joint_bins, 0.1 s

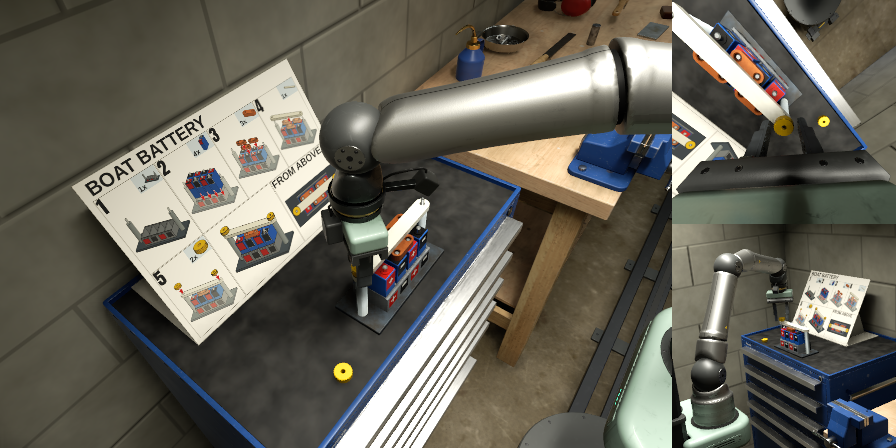R joints -35 27 -6 79 3 74 156, 524 291 1088, 0 0 -100, -80 60 0, 38. Torso joints 505. Camera 269 608 1603, 47 -51 -72, -78 -63 -7

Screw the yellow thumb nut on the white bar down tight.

131 128 132 128 126 128 109 89 128
